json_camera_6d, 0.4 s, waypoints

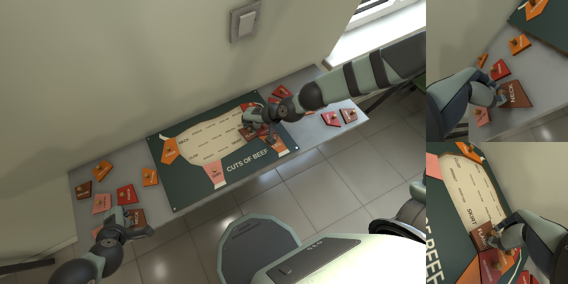R 128 -48 686, 5 45 89, -80 -52 30, 3, tips 13 27 105, 14 49 106, 6 37 60, -9 34 53. L -258 234 595, 6 42 91, 58 72 -37, 4, tips 12 -27 105, 13 -50 107, 6 -37 62, -8 -34 55. Base. Camera 649, -6 -42 -91
{"right": {"position": [0.128, -0.048, 0.686], "rotation": [-0.603, 0.725, -0.334, -0.797, -0.522, 0.305], "gripper": 0.003, "thumb": [0.013, 0.027, 0.105], "index": [0.014, 0.049, 0.106], "middle": [0.006, 0.037, 0.060], "ring": [-0.009, 0.034, 0.053]}, "left": {"position": [-0.258, 0.234, 0.595], "rotation": [0.810, -0.551, 0.201, 0.584, 0.724, -0.367], "gripper": 0.004, "thumb": [0.012, -0.027, 0.105], "index": [0.013, -0.050, 0.107], "middle": [0.006, -0.037, 0.062], "ring": [-0.008, -0.034, 0.055]}, "base": [0.000, 0.000, 0.000]}

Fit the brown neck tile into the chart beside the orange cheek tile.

{"right": {"position": [0.131, -0.044, 0.693], "rotation": [-0.602, 0.725, -0.334, -0.797, -0.521, 0.305], "gripper": 0.003, "thumb": [0.013, 0.026, 0.105], "index": [0.014, 0.050, 0.106], "middle": [0.006, 0.037, 0.060], "ring": [-0.009, 0.034, 0.053]}, "left": {"position": [-0.257, 0.234, 0.595], "rotation": [0.810, -0.551, 0.201, 0.584, 0.723, -0.369], "gripper": 0.000, "thumb": [0.012, -0.030, 0.104], "index": [0.014, -0.046, 0.105], "middle": [0.006, -0.037, 0.060], "ring": [-0.008, -0.034, 0.055]}, "base": [0.000, 0.000, 0.000]}
